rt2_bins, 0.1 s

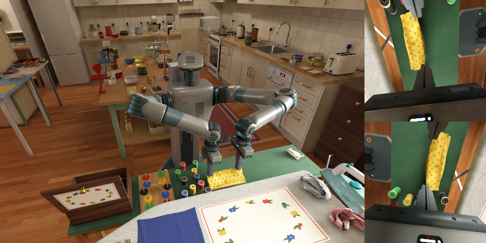R 577 -56 858, 1 0 -100, 100 -1 1, 2. L 578 102 857, -1 -1 -100, -100 0 1, 2. Base. Camera 1235 -361 1633, -82 21 -54, 26 96 -3

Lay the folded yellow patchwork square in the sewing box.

0 131 128 135 128 128 128 249 131 128 136 128 128 128 255 128 128 128
